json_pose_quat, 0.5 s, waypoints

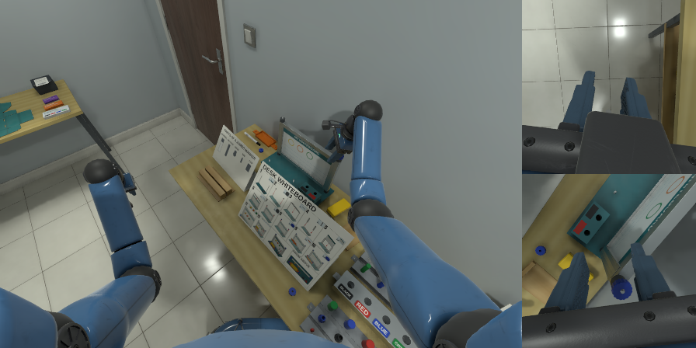R 698 -268 299, 18 23 -96, 98 1 18, 48. L 554 488 240, 30 24 -92, 47 -88 -7, 32. Base. Head 0 52. Camera 106 0 918, 62 0 -78, 0 -100 0
{"right": {"position": [0.698, -0.268, 0.299], "rotation": [0.017, -0.689, -0.710, -0.146], "gripper": 0.048}, "left": {"position": [0.554, 0.488, 0.240], "rotation": [0.083, -0.952, -0.233, -0.180], "gripper": 0.032}, "base": [0.000, 0.000, 0.000], "head": [-0.002, 0.900]}

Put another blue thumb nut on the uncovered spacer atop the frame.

{"right": {"position": [0.672, -0.269, 0.256], "rotation": [-0.019, -0.452, -0.869, -0.201]}, "head": [0.000, 0.902]}
